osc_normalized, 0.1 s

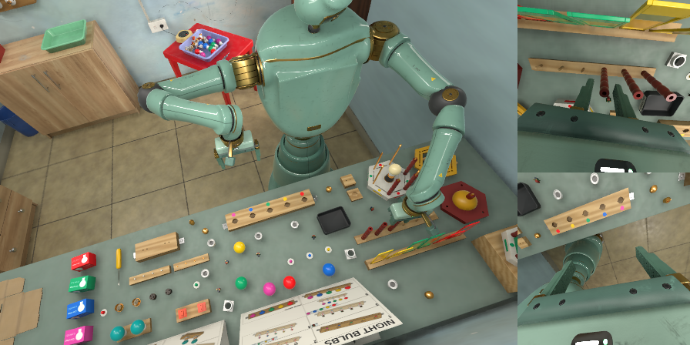R 338 -320 309, -1 0 -100, 0 -100 0, 110. L 596 172 109, 0 0 -100, -7 -100 0, 36. Base. Camera 836 -270 1042, -51 0 -86, 19 97 -11

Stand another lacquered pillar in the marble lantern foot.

[0.000, 0.000, 0.000, 0.000, 0.000, 0.000, -1.00, -0.002, 0.000, -0.023, 0.000, 0.000, 0.000, 0.35, 0.000, 0.000, 0.000]
